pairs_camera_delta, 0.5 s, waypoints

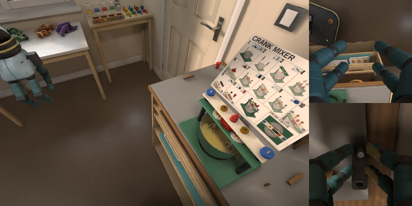R 728 222 519, 0 64 77, 93 -28 23, 17, tips 19 -16 130, 19 17 131, -19 16 131, -19 -17 131. L -322 -26 421, 0 64 77, -34 -72 60, 38, tips 19 27 131, 19 -27 131, -19 -27 131, -19 27 131. Base. Head 0 50. Camera 1431, 0 -64 -77

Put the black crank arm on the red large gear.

R: position x=+2 y=-16 z=-17 rotation rx=-0.1 ry=+0.0 rz=+0.0 grip=-15 thumb thumb_x=+0 thumb_y=+17 thumb_z=-8 index index_x=+0 index_y=-29 index_z=-16 middle middle_x=+0 middle_y=-28 middle_z=-16 ring ring_x=+0 ring_y=+28 ring_z=-14 | L: position x=-1 y=+0 z=+0 rotation rx=+0.0 ry=+0.1 rz=-0.1 grip=-1 thumb thumb_x=+0 thumb_y=+0 thumb_z=+0 index index_x=+0 index_y=+0 index_z=+0 middle middle_x=+0 middle_y=+0 middle_z=+0 ring ring_x=+0 ring_y=+0 ring_z=+0
